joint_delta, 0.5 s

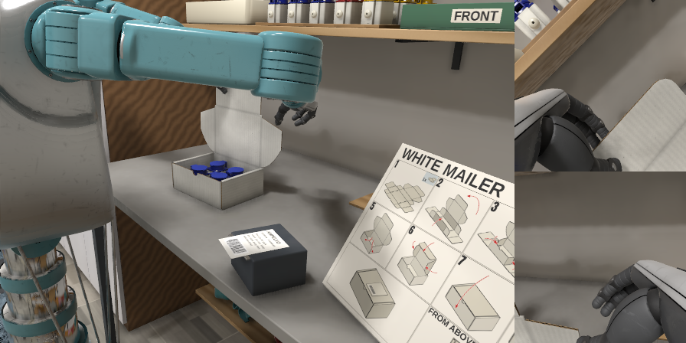R joints 88 59 -94 104 55 -29 93, 588 -191 1036, 18 68 -71, 97 -24 2, 38, tips 15 20 124, 21 72 125, 4 73 125. L joints 110 25 -106 104 38 -63 89, 590 37 1095, 37 -7 -93, -91 18 -38, 24, tips 16 -27 124, 21 -67 125, 4 -66 125. Torso joints 335. Base. Camera -221 -882 1269, 67 66 -33, 71 -71 2

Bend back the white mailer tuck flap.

R500500500500500500500497t500502500i500500501m500499501 L500500500500500500500490t500494500i500504500m500506500 B500500500
